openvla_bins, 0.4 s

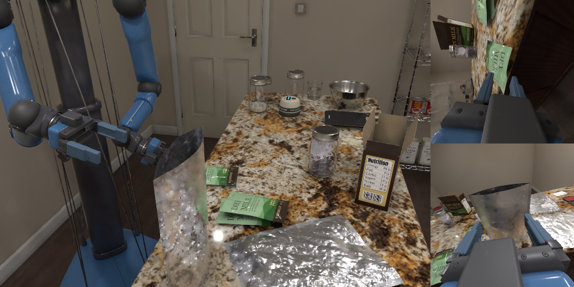R -236 5 800, 93 31 -20, -33 43 -84, 94. L -136 79 1299, 88 47 6, -44 76 48, 38. Camera 1601, -3 -89 -45

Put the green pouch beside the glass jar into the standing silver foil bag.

128 128 128 128 128 128 255 148 143 131 125 136 113 103
